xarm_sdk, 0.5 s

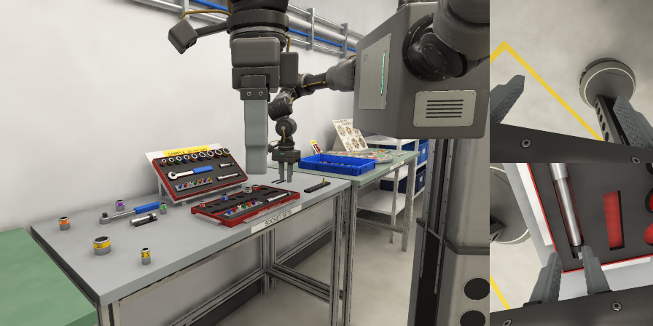R 340 -346 970, 0 0 -100, 79 -61 0, 26. L 411 470 1202, 0 0 -100, 0 -100 0, 110. Base. Camera 396 821 1255, 9 -98 -18, -100 -9 -2
right.set_servo_cartesian([339.6, -346.4, 970.5, 179.8, -0.1, 52.2])
right.set_gripper_position(199)
left.set_servo_cartesian([411.3, 469.7, 1201.6, 179.9, 0.1, 0.0])
left.set_gripper_position(850)
base.move(0.0, 0.0, 0.0)

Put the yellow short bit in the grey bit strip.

right.set_servo_cartesian([258.6, -445.2, 970.4, 179.9, -0.1, 52.6])
left.set_servo_cartesian([411.3, 469.5, 1201.8, 180.0, 0.1, 0.0])
